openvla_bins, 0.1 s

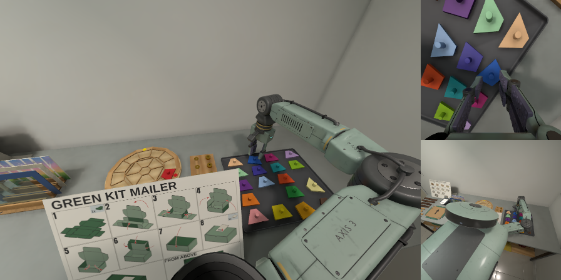R 216 61 696, 0 77 64, -64 -49 59, 34. Base. Camera 1353, 0 -77 -64

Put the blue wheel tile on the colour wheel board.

128 129 129 128 128 128 71 128 128 128
